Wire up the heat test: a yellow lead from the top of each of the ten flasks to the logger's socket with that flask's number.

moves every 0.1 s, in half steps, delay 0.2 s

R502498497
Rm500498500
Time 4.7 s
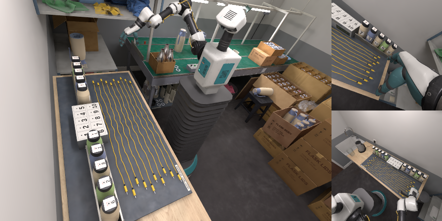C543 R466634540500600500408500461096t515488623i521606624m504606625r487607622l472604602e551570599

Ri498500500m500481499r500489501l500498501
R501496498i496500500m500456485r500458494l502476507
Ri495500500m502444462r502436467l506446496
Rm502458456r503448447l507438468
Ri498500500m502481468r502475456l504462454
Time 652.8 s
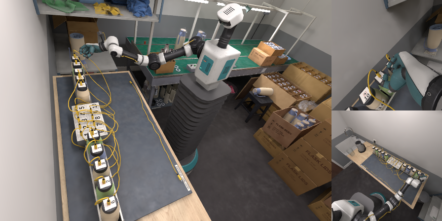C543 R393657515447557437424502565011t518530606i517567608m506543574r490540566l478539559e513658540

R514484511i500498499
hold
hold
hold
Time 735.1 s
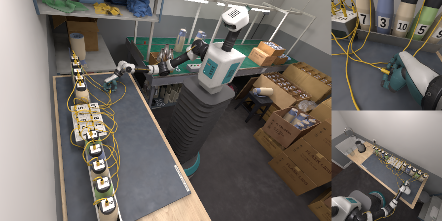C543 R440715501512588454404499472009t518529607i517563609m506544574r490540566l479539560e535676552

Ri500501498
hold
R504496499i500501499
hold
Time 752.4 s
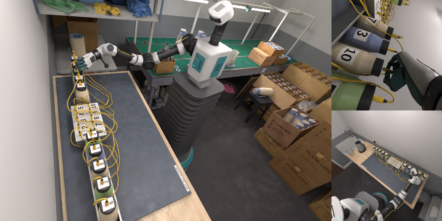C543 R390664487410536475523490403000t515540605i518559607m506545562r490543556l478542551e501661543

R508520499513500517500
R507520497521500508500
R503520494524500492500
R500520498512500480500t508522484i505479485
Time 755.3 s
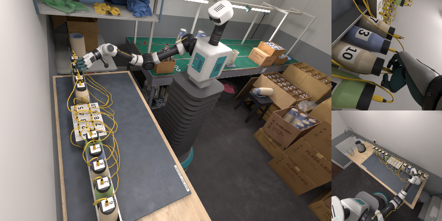C543 R390665487409535477523494403009t518530607i518565607m506543570r490540561l478540555e502662543

Rm500500501r500500502l501500502
R516492503m500500501r500500502
R535482506r500500502
R560472515r500500502
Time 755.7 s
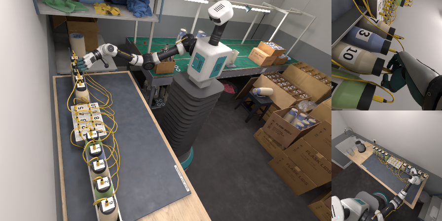C543 R390665488410536476523494403009t518530607i518564607m506544573r490540563l478539559e502662543

R585464525
R602456533
R611450538
R607450536
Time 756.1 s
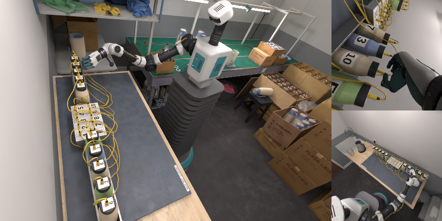C543 R400660491409535477523494403009t518530607i518564607m506543574r490540566l479539560e508669551

R596456532
R577466524
R558474519
R535482510
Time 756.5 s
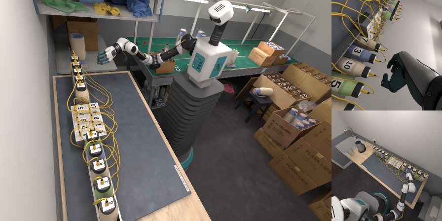C543 R422651498409535477523494403009t518530607i518564607m506543574r490540566l479539560e516673570

R516490503
hold
hold
hold
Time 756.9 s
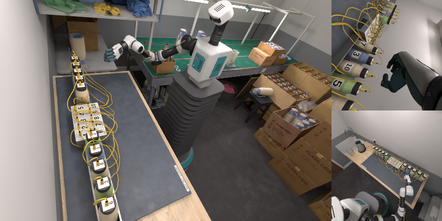C543 R430648501409535477523494403009t518530607i518564607m506543574r490540566l479539560e518671580

hold
hold
hold
R500498498
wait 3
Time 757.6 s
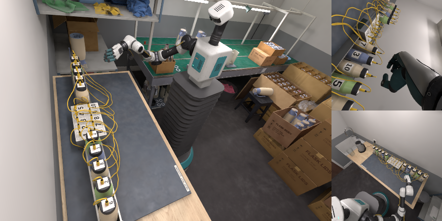C543 R430648501409535477523494403009t518530607i518564607m506543574r490540566l479539560e518671580

hold
hold
hold
hold
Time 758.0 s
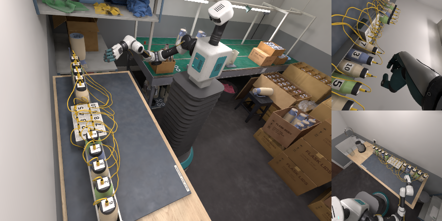C543 R430648501409535477523494403009t518530607i518564607m506543574r490540566l479539560e518671580

hold
hold
hold
hold
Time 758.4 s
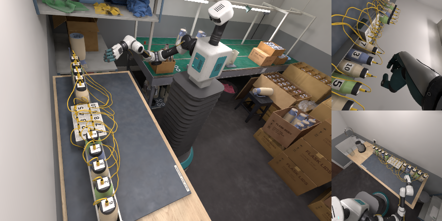C543 R430648501409535477523494403009t518530607i518564607m506543574r490540566l479539560e518671579

done
